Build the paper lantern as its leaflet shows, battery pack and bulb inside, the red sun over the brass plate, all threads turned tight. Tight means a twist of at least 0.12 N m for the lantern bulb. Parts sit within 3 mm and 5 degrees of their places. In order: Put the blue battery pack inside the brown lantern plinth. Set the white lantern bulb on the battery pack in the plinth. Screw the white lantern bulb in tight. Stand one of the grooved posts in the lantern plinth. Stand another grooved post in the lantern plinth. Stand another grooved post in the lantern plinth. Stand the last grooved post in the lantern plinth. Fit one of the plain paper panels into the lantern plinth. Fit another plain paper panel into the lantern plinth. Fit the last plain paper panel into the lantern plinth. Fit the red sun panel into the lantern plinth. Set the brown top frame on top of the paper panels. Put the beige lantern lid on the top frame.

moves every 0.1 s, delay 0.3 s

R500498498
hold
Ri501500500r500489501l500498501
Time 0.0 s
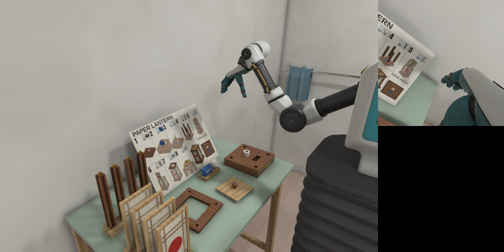C525 R545593532500600500426500568096t515488623i521606624m504606625r487607622l472604602e594600471

Ri502500500m501500500r500458494l502476507
Rm502500500r502436467l506446496
Rm502500500r503448447l507438468
Ri501500500r502475456l504461454
Rl502488462
hold
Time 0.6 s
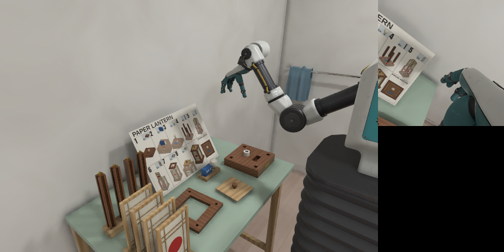C525 R545593532500600500426500568096t515488623i523605624m505606625r488564615l474578609e594600471

Rr500501495l501501494
Rl500500498 B500503500
B500510500
B501521501
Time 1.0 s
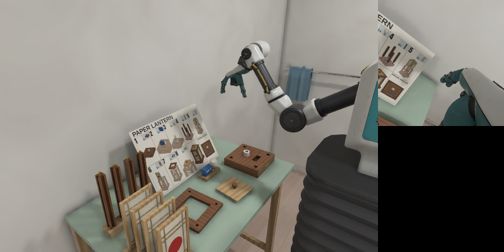C525 R545593532500600500426500568096t515488623i524605624m506606625r490539571l479539562e594600471

B501532501
B502542502
B502550502
B502557502
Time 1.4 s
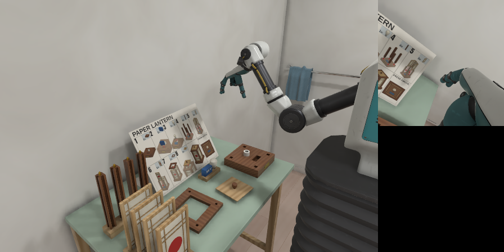C525 R543593530500600499426500568096t515488623i524605624m506606625r490540567l478539560e591600468

B502562502
B502566502
B502567503
B502567503
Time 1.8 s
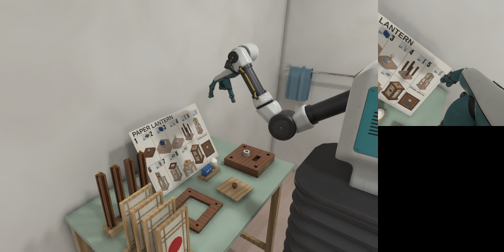C525 R527593515500600500426500567096t515488623i524605624m506606625r490540566l478539560e577600454

B502565503
B502563502
B502557502
B502550502
